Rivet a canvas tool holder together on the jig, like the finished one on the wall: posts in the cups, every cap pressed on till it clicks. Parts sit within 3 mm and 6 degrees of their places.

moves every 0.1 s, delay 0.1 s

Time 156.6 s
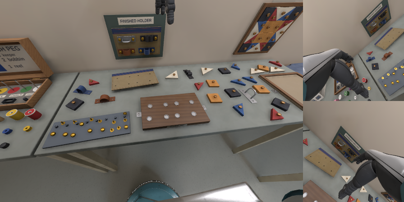C550 R510512340500600500483500598096t515488623i521606624m504606625e579494298 L407511290500600500517500401096t515512623i521394624m504394625e373508224 E490550

hold
Lm500502500
Li498500500m500519499
Li496500500m500544485
Li495500500m501556462
Lm502542456
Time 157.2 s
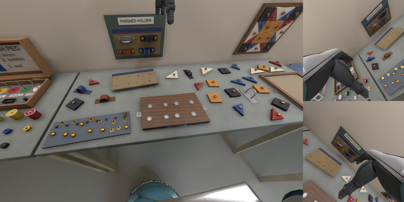C550 R510512340500600500483500598096t515488623i521606624m504606625e579494298 L407511290500600500517500401087t515512623i518395624m504426618e373508224 E490550

Li498500500m502519468
hold
Lm500502493
Lm500500495
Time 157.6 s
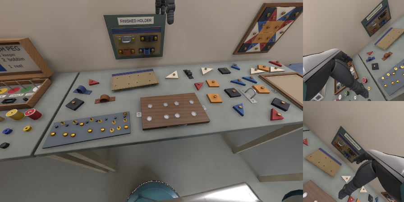C550 R510512340500600500483500598096t515488623i521606624m504606625e579494298 L407511290500600500517500401072t515512623i516395624m506456579e373508224 E490550

Rm500498500
Ri498500500m500481499
Ri496500500m500456485
Ri495500500m501444462
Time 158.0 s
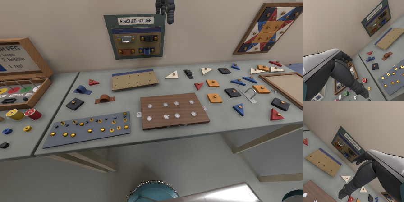C550 R510512340500600500483500598096t515488623i520606624m504595625e579494298 L407511290500600500517500401072t515512623i516395624m506456575e373508224 E490550

Rm502458456
Ri498500500m502481468
hold
Rm501498493
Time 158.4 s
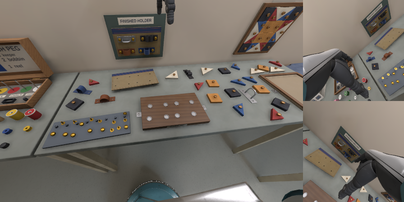C550 R510512340500600500483500598071t515488623i516604624m506544580e579494298 L407511290500600500517500401072t515512623i516395624m506456574e373508224 E490550

Rm500500495
B495500499
B482498496
B466497492
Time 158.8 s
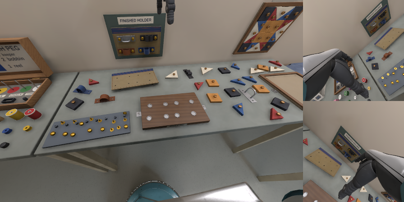C550 R510512340500600499483500598072t515488623i516605624m506544575e578494298 L407511290500600500517500401072t515512623i516395624m506456574e373508224 E490550

B455497490
B454497490
B461497492
B476498495
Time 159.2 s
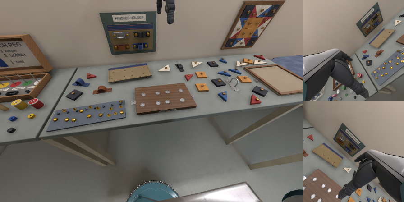C549 R510511340500600500483500598072t515488623i516605624m506544575e578494301 L407511290500600500517500401072t515512623i516395624m506456574e372508227 E490550

hold
hold
hold
hold
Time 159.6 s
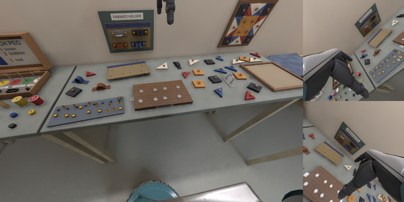C550 R510512340500600500483500598072t515488623i516605624m506544575e579494298 L407511290500600500517500401072t515512623i516395624m506456574e373508224 E490550

hold
hold
hold
hold
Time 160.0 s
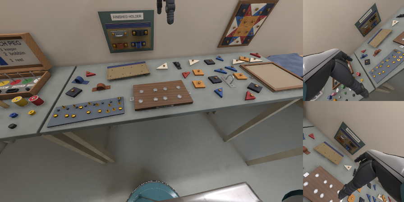C550 R510512340500600500483500598072t515488623i516605624m506544575e579494298 L407511290500600500517500401072t515512623i516395624m506456574e373508224 E490550

hold
E505499
E524493
E547487
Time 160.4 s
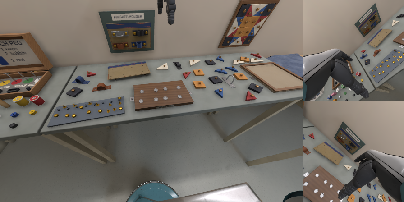C549 R511512340500600500484500599072t515488623i516605624m506544575e579494297 L408511291500600500516500401072t515512623i516395624m506456574e373508226 E491550

E560484
E551486
hold
hold
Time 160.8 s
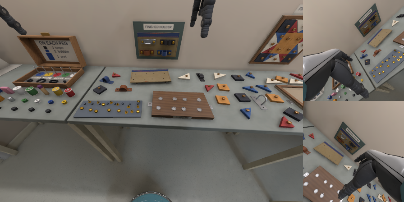C546 R535513334500600500506500600072t515488623i516605624m506544575e592495277 L424512309500600500494500400072t515512623i516395624m506456574e375510254 E504546

hold
hold
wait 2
R501501499
R508508496
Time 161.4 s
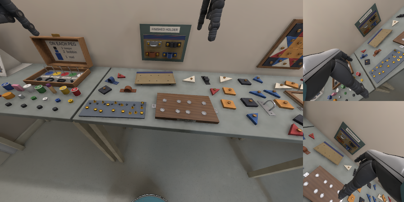C545 R538513333500600500509500600072t515488623i516605624m506544575e593495275 L426512311500600500491500400072t515512623i516395624m506456574e376510257 E505546

R517516492
R527525486
R535532482
R538536480
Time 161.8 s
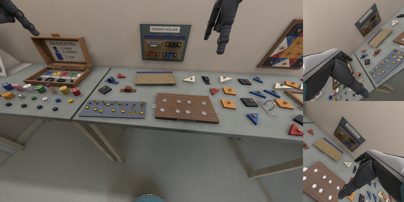C545 R546521329500600500509500600072t515488623i516605624m506544575e602500272 L426512311500600500491500400072t515512623i516395624m506456574e376510257 E505546

R539537480
R539537480e538525469
R539537479
R539536479
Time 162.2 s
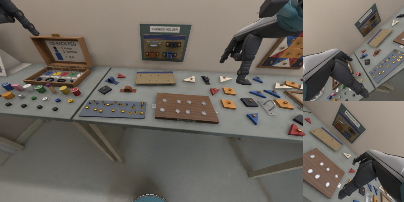C545 R563537320500600500509500600072t515488623i516605624m506544575e619511262 L426512311500600500491500400072t515512623i516395624m506456574e376510257 E505546

R539537480
R538536480
R536534481
R529527485
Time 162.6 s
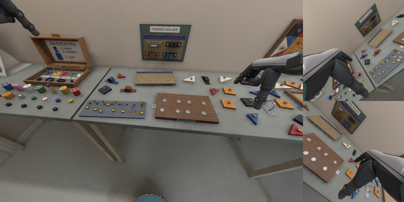C545 R579552311500600500509500600072t515488623i516605624m506544575e631524245 L426512311500600500491500400072t515512623i516395624m506456574e375510257 E505546

R520519490
R510510495
hold
hold
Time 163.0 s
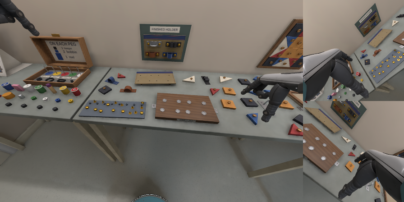C545 R587559308500600500509500600072t515488623i516605624m506544575e635530233 L426512311500600500491500400072t515512623i516395624m506456574e376510257 E505546

R500500500
L500501501
L502508505501501500500
L505516511502502500500e498511506
L507527518503503499500
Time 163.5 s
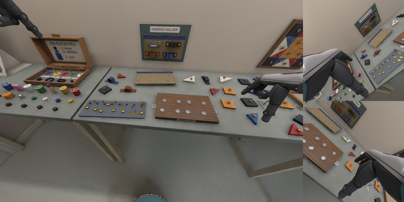C545 R587559308500600500509500600072t515488623i516605624m506544575e635530233 L426514313500600501490501401072t515512623i516394624m506456574e375510257 E505546

L509535524504504499500
L511539526505505499500
L512540527505505499500
L512541527505504499500
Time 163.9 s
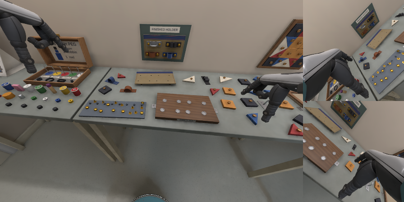C545 R587559308500600500509500600072t515488623i516605624m506544575e635530233 L431529323501600507484507402072t515512623i516394624m506456574e374518259 E505546

L511541527505504499500
L511541527505505499500
L511540528505505499500e501509506
L511539527505505499500e502507507
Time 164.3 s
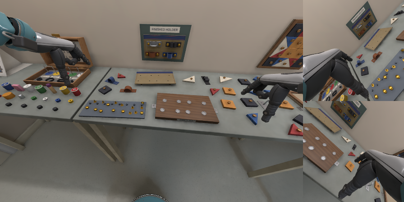C545 R587559308500600500509500600072t515488623i516605624m506544575e635530233 L435547335503599513478513403072t515512623i516394624m506456574e373524262 E505546

L510537525505504498500
L508529520504503499500
L505519513502502499500
L502509506501501500500
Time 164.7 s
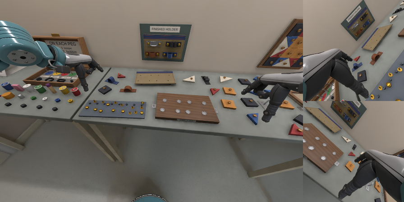C545 R587559307500600500509500600072t515488623i516605624m506544575e635530233 L439560345505598518472519406072t515512623i516394624m506456574e374526265 E505546

hold
L500500501
hold
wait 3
Le499508500
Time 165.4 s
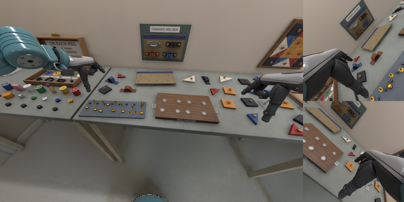C545 R587559307500600500509500600072t515488623i516605624m506544575e635530233 L440562346505598519472520406072t515512623i516394624m506456574e375527266 E505546

Le500511502
Le500512502
Le500512502
Le500515503
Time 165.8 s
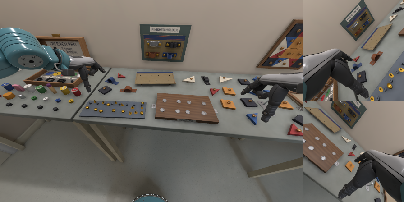C545 R587560308500600500509500600072t515488623i516605624m506544575e635530233 L440562346505598519472520406072t515512623i516394624m506456574e375531267 E505546

Le501513503
Le501513503
hold
hold
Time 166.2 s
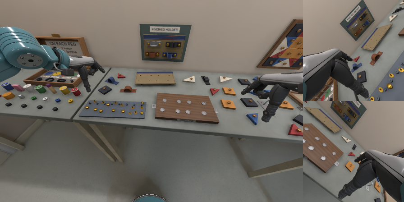C545 R587559308500600500509500600072t515488623i516605624m506544575e635530233 L440562346505598519472520406072t515512623i516394624m506456574e375536268 E505546

hold
hold
hold
hold
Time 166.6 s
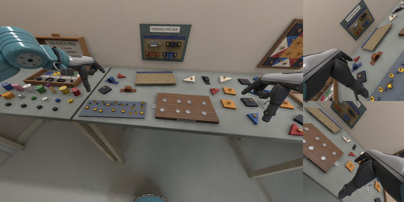C545 R587559307500600500509500600072t515488623i516605624m506544575e635530233 L440562346505598519472520406072t515512623i516394624m506456574e375537268 E505546

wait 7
L500504499499502500500t500495501i499505501
L500508497498505501500t500489501i499511501
L500510497498506501500t500488501i500511501
L500510497498506501500t500489499i500512496
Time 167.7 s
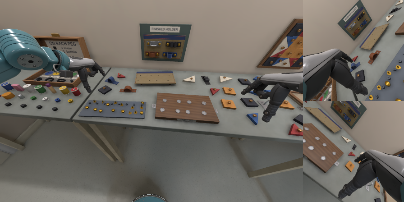C545 R587559307500600500509500600072t515488623i516605624m506544575e635530233 L440564345505598517468518407060t515505624i515403625m506456574e375537268 E505546

L500511496497506501500t500490494i500513488
L500510497498506501500t500488487i501514483
L500510497498505501500t500488484i501511487
L500510497497505502500t500490487i501510493
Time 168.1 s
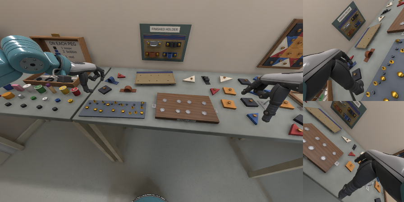C545 R587559307500600500509500600072t515488623i516605624m506544575e635530233 L440568343505599514460514410036t516490616i516421611m506456574e374538267 E505546

L500510497497506502500t501489493i501510498
L500510497498506501500t501490497i501505499
L500510497498506501500t502490499i501505500
L500510497497505501500t500498500i500502500
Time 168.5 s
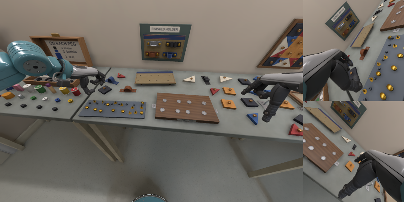C545 R587559307500600500509500600072t515488623i516605624m506544575e635530233 L439572342504599510452510413019t517477606i517430607m506456574e374539266 E505546

L500510497497505501500t500496498i501509496m500500498
L500510497498506501500t500503500i500503500m500501500
L500510497498506502500t500498500i500501501
L500510497498506502500t500498500i500502501
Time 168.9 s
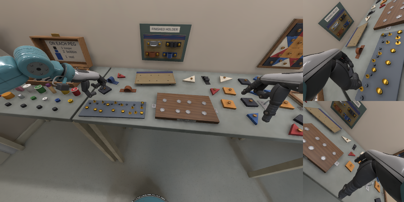C545 R587559307500600500509500600072t515488623i516605624m506544575e635530233 L439577341503600506445506417013t517474605i518436606m506457574e374540266 E505546

L500510497497506501500t501488496i502511495m500500498
L500510497497505501500t500499500i500499500m500499500
L500510497498505501500
L501509497498505501500
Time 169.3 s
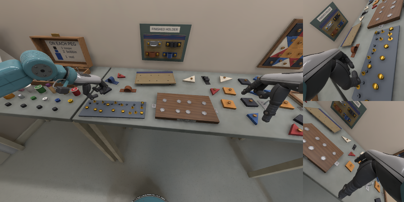C545 R587559307500600500509500600072t515488623i516605624m506544575e635530233 L439581339501600502438502422005t517468604i518439606m506457573e375541267 E505546

L500505498t500502501
L500502499
hold
hold
hold
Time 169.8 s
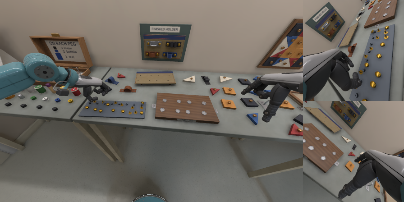C545 R587559307500600500509500600072t515488623i516605624m506544575e635530233 L439583338500600500435500424011t517472606i518435607m506456574e375541267 E505546

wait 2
L502507500
L503514500
L503516499
L501514500
L500513500
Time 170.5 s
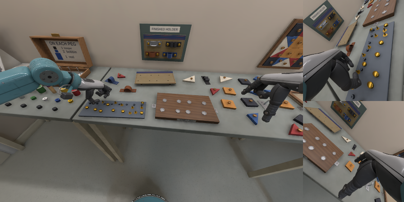C545 R587559307500600500509500600072t515488623i516605624m506544575e635530233 L440587338500600500435500424011t517472606i518435607m506456574e375543267 E505546

L500511500
L500507500
hold
hold
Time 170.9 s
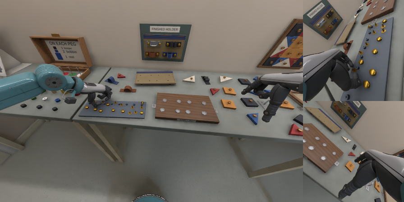C545 R587559307500600500509500600072t515488623i516605624m506544575e635530233 L440592338501600500435501424011t517472606i518435607m506456574e375544267 E505546

Li500500501
Lt501498501i500502501
L500499500t500495501i500504501
L500495500
L500493500t500499499i500501499
L500492500t500499499i500502499m500500497
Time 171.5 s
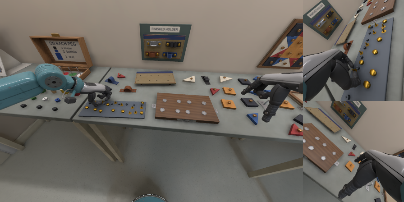C545 R587559307500600500509500600072t515488623i516605624m506544575e635530233 L440591338500600500435500424006t517468607i518438608m506456574e375544267 E505546

hold
Li500500501m500500501
Li500502500m500500501
Lt500499501i500502501m500500502
Lt500496500i500505500m500500501
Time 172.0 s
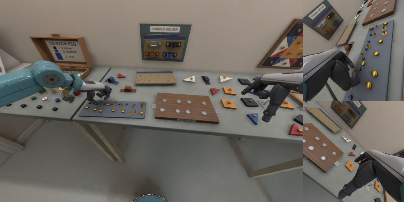C545 R587559307500600500509500600072t515488623i516605624m506544575e635530233 L440589338500600500435500424004t517467606i518439608m506456573e375543267 E505546

Lt500496500i500505500
Li501505500
Lt500498500i500505500
Li500505500
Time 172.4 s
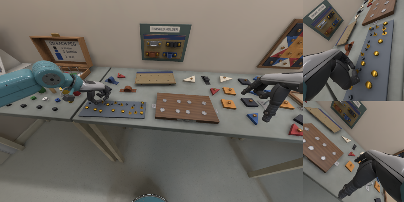C545 R587559307500600500509500600072t515488623i516605624m506544575e635530233 L440589338500600500435500424000t517463606i519444608m506457574e375543267 E505546

Lt500498500i500504499
Lt500502500i500501499
Lt501500498i501502498m500500499
Lt501499498m500500497
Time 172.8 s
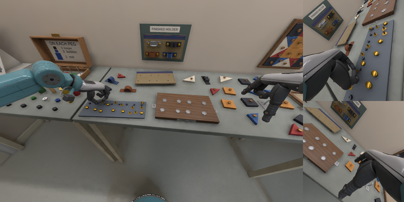C545 R587559307500600500509500600072t515488623i516605624m506544575e635530233 L440589338500600500435500424000t517463607i519448608m506457574e375543267 E505546

Lt500497499i500503499
Li500503499m500500497
Lm500500497
Lm500500497
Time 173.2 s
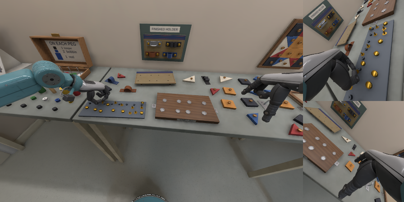C545 R587559307500600500509500600072t515488623i516605624m506544575e635530233 L441589338500600500435500424000t518463606i519448607m506456571e375543267 E505546

Lm500500497
L500496500m500500497
L500487500
L506482500500502500500
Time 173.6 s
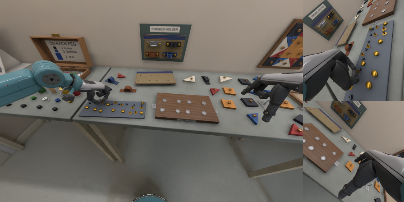C545 R587559307500600500509500600072t515488623i516605624m506544575e635530233 L440588338500600500435500424000t517463606i519448608m507456567e375543267 E505546

L516484500500503501500e507494512
L530490501500505501500
L543495501500507500500
L551499500500508500500
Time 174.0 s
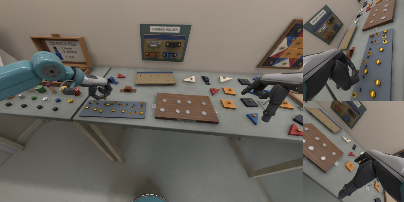C545 R587559308500600500509500600072t515488623i516605624m506544575e635530233 L447582339500600500432500427000t517463606i519448608m507456566e378542272 E505546

L554500501500508500500
L554500500500509499500e531501532
L554500500500509499500
L553499500500509500500
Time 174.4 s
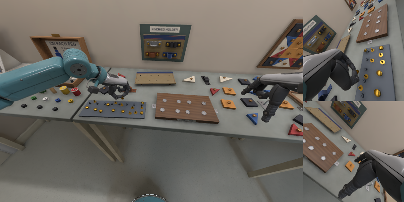C545 R587559308500600500509500600072t515488623i516605624m506544575e635530233 L469582339500600500424500435000t517463606i519448608m507456566e390543286 E505546

L553500500500508500500
L554499501501508499500
L554499500500509499500
L553499500500509500500e544497519
